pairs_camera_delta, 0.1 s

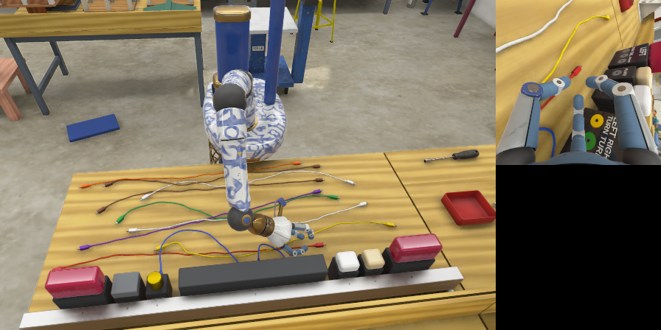R 179 237 1049, 79 36 49, 41 29 -87, 29, tips 0 -22 147, 19 11 146, -19 11 146. Base. Camera 962, 2 -70 -72

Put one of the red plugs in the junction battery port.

position x=+26 y=+4 z=+12 rotation rx=+0.3 ry=+0.3 rz=+0.1 thumb thumb_x=+0 thumb_y=+0 thumb_z=-1 index index_x=+0 index_y=+0 index_z=+0 middle middle_x=+0 middle_y=+0 middle_z=+0 | base forward=+0 left=+0 turn_left=+0.0
